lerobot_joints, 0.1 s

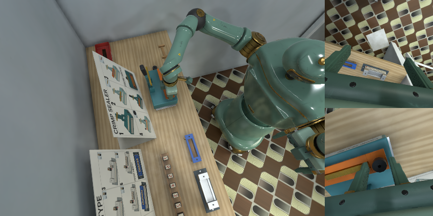R joints 138 37 -109 89 -104 106 -152, 619 -209 96, 0 0 -100, 23 97 0, 42. L joints 156 55 -78 119 -107 153 -167, 381 239 277, 0 0 -100, 0 100 0, 110. Torso joints 91. Base. Camera 794 144 876, -13 -35 -93, -92 39 -2
{"right_j1.pos": 138.4, "right_j2.pos": 36.8, "right_j3.pos": -108.8, "right_j4.pos": 88.9, "right_j5.pos": -103.6, "right_j6.pos": 106.0, "right_j7.pos": -151.9, "right_grip.pos": 38, "left_j1.pos": 155.9, "left_j2.pos": 55.0, "left_j3.pos": -78.3, "left_j4.pos": 118.7, "left_j5.pos": -106.9, "left_j6.pos": 153.4, "left_j7.pos": -167.0, "left_grip.pos": 100, "t1.pos": 90.5, "forward.pos": 0.0, "left.pos": 0.0, "turn_left.pos": 0.0}

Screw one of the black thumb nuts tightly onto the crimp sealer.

{"right_j1.pos": 138.5, "right_j2.pos": 36.6, "right_j3.pos": -108.8, "right_j4.pos": 88.9, "right_j5.pos": -103.8, "right_j6.pos": 106.1, "right_j7.pos": -151.4, "right_grip.pos": 38, "left_j1.pos": 155.9, "left_j2.pos": 55.1, "left_j3.pos": -78.3, "left_j4.pos": 118.7, "left_j5.pos": -106.9, "left_j6.pos": 153.4, "left_j7.pos": -167.1, "left_grip.pos": 100, "t1.pos": 90.5, "forward.pos": -0.2, "left.pos": 0.0, "turn_left.pos": 0.0}
